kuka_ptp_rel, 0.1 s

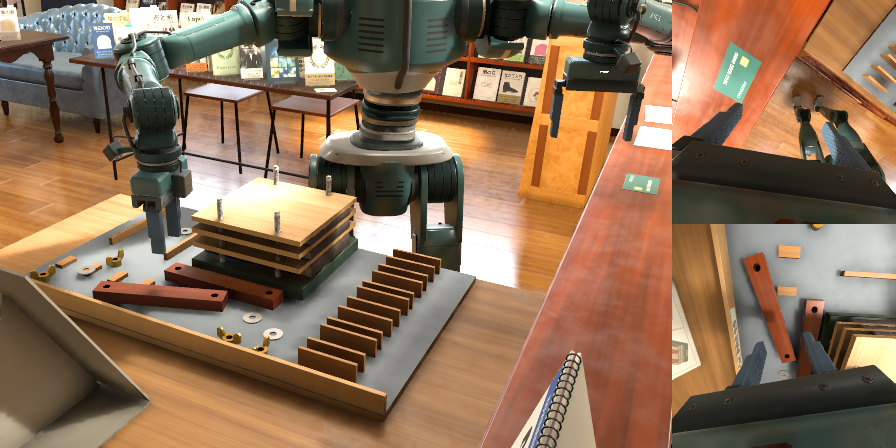R joints 61 61 -63 82 77 -89 -59, 488 -422 122, -1 1 -100, -97 25 1, 52. L joints 83 65 -70 118 94 -104 41, 390 286 264, 0 0 -100, -20 -98 0, 110. Torso joints 487. Base. Camera 1495 -231 603, -91 7 -42, 7 100 2

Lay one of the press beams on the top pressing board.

R: PTP_REL {A1 -0.63, A2 -0.95, A3 -0.19, A4 -2.29, A5 -0.30, A6 1.19, A7 -1.96}
